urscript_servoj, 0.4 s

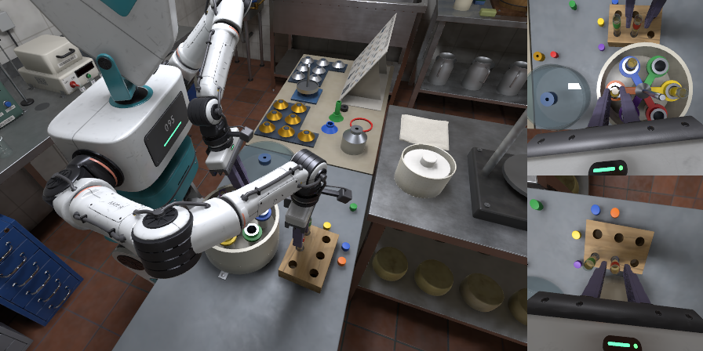R joints 108 22 -110 84 108 -79 67, 508 -102 966, 0 0 -100, -18 -98 0, 37. L joints 139 3 -112 118 114 -60 102, 335 -21 1023, 27 0 -96, 0 -100 0, 20. Torso joints 368. Base. Camera 537 -521 1654, -19 65 -73, 97 23 -4
servoj([1.8782, 0.3859, -1.9206, 1.4651, 1.8856, -1.3833, 1.1777]) # right
rq_move(181) # right
servoj([2.4175, 0.0585, -1.9491, 2.0606, 1.9814, -1.0452, 1.7794]) # left
rq_move(215) # left
set_torso([0.368])
set_base([0.000, 0.000, 0.0000])

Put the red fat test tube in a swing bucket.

rq_move(226) # right
servoj([2.4168, 0.0578, -1.9504, 2.0619, 1.9796, -1.0431, 1.7811]) # left
rq_move(191) # left
set_base([0.000, 0.000, 0.0003])
